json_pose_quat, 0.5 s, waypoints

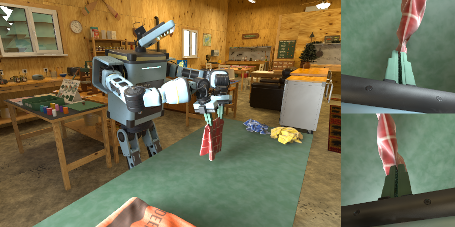R 546 -58 1026, 16 23 -96, 99 0 17, 3. L 546 69 1026, 16 -30 -94, -99 0 -17, 3. Base. Camera 985 -943 1374, -59 75 -29, 79 61 -2
{"right": {"position": [0.546, -0.058, 1.026], "rotation": [0.023, -0.692, -0.707, -0.142], "gripper": 0.003}, "left": {"position": [0.546, 0.069, 1.026], "rotation": [0.045, 0.687, -0.706, 0.166], "gripper": 0.003}, "base": [0.000, 0.000, 0.000]}

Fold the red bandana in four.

{"right": {"position": [0.546, -0.058, 1.025], "rotation": [0.023, -0.693, -0.707, -0.142], "gripper": 0.001}, "left": {"gripper": 0.002}, "base": [-0.005, 0.014, 0.000]}
